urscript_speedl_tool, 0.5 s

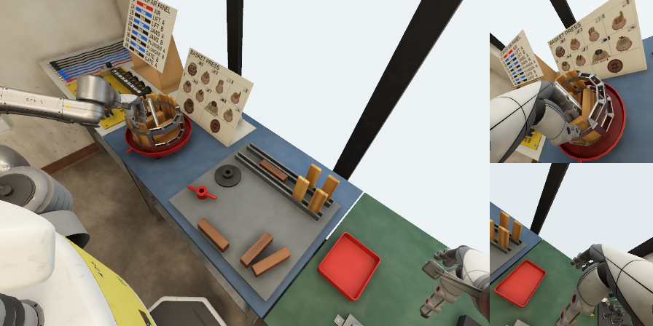R 377 477 112, 0 100 0, 71 0 70, 104, tips 9 -10 133, 25 112 135, 7 113 135, -11 113 131. L -380 602 691, 1 100 0, -21 0 -98, 11, tips 16 -34 134, 26 -61 136, 7 -62 135, -11 -46 60. Base. Camera 782, 3 77 64, 100 -3 0

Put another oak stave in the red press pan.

speedl(in_tool([0.000, 0.000, 0.000, 0.00, 0.00, 0.00]), a=5) # right
rq_move(0) # right
set_thumb([0.000, 0.000, 0.000]) # right
set_index([0.000, 0.000, 0.000]) # right
set_middle([0.000, 0.000, 0.000]) # right
set_ring([0.000, 0.000, 0.000]) # right
speedl(in_tool([0.154, 0.025, -0.067, 0.01, 0.00, 0.15]), a=5) # left
rq_move(165) # left
set_thumb([-0.003, 0.020, 0.000]) # left
set_index([-0.001, -0.031, 0.000]) # left
set_middle([0.000, -0.028, 0.000]) # left
set_ring([0.000, 0.004, 0.018]) # left
set_base([0.000, 0.000, 0.000])
